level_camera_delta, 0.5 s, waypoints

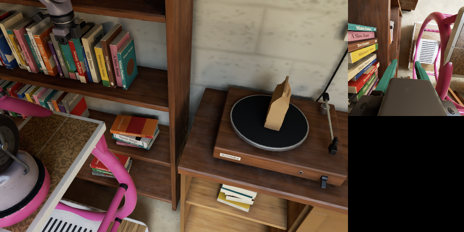R -334 506 779, 0 100 0, -27 0 -96, 44. Camera 708, -1 70 71, 100 1 0

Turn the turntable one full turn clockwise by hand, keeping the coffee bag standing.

R598507441502483493456
